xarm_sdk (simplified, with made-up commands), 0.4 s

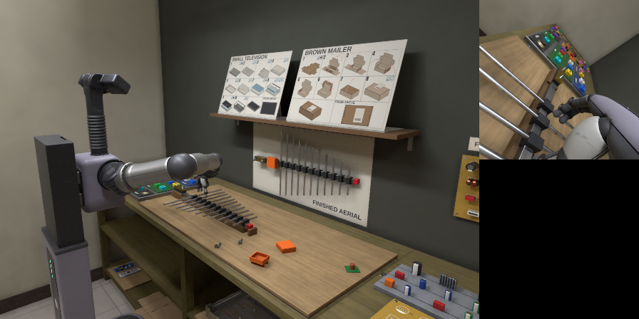R 442 -130 96, 3 10 -99, 20 97 10, 56, tips 13 3 104, 20 71 106, 6 72 105, -9 34 55. Base. Camera -336 -1337 572, 62 75 -22, 77 -64 0
arm.set_servo_cartesian([441.8, -130.4, 96.1, 174.2, 0.3, 168.4])
arm.set_gripper_position(595)
arm.move_thumb(12.9, 2.5, 104.4)
arm.move_index(20.2, 71.5, 105.5)
arm.move_middle(5.5, 71.7, 104.9)
arm.move_ring(-8.5, 34.0, 55.2)
base.move(0.0, 0.0, 0.0)

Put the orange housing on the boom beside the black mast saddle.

arm.set_servo_cartesian([434.7, -268.5, 95.9, 176.0, 0.1, 149.0])
arm.set_gripper_position(552)
arm.move_thumb(13.0, 7.2, 104.2)
arm.move_index(20.2, 71.7, 105.5)
arm.move_middle(5.6, 71.8, 104.8)
arm.move_ring(-8.6, 33.7, 55.0)
base.move(0.0, -0.1, 0.0)
